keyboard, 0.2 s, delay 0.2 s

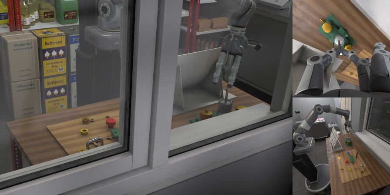R 373 595 1502, -4 100 -8, -44 -9 -89, 3, tips 0 -16 175, 30 105 172, 0 10 178, -30 95 176. Base. Camera 1641, 2 43 90, 100 -6 0

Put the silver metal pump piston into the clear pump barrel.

> a1 f17 s1 x3
